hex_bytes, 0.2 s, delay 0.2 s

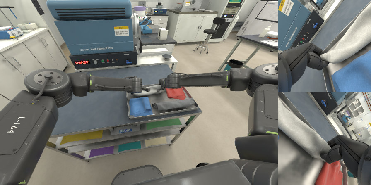R 160 460 477, 11 98 14, -22 -12 97, 0, tips 13 36 101, 17 49 104, 3 50 105, -10 47 103, -23 49 92. L -52 460 441, -15 98 9, 20 12 -97, 0, tips 13 -36 102, 18 -49 105, 4 -47 104, -11 -44 102, -23 -45 92. Base. Camera 505, 0 72 69, 100 0 0

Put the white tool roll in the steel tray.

800800800800800800FFF8008008008008008008008008008008008008008008007FC7FE7FF800800800FFF800800800800800800800800800800800800800800800800800800
